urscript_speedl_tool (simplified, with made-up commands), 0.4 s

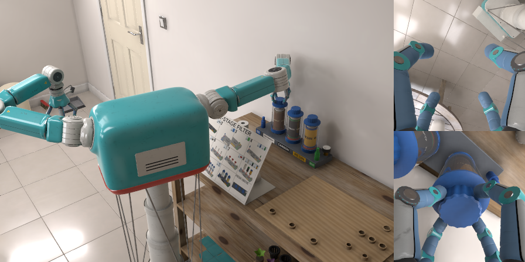R 383 1033 1985, 0 100 0, -45 0 89, 47, tips 0 -29 123, 31 0 123, 0 31 123, -30 0 123. L -626 913 1649, 0 100 0, 96 0 29, 80, tips 0 46 123, 47 0 123, 0 -47 123, -46 0 123. Base. Camera 1259, -2 52 86, 100 5 0

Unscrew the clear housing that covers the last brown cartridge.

right: speedl(in_tool([-0.001, 0.000, 0.000, 0.00, 0.00, -0.02]), a=5)
right: rq_move(200)
right: set_thumb([0.000, 0.042, -0.018])
right: set_index([-0.061, 0.000, -0.027])
right: set_middle([0.000, -0.060, -0.027])
right: set_ring([0.061, 0.000, -0.029])
left: speedl(in_tool([0.000, 0.000, 0.000, 0.00, 0.00, 0.00]), a=5)
left: rq_move(94)
left: set_thumb([0.000, 0.000, 0.000])
left: set_index([0.000, 0.000, 0.000])
left: set_middle([0.000, 0.000, 0.000])
left: set_ring([0.000, 0.000, 0.000])
set_base([0.000, 0.000, 0.000])
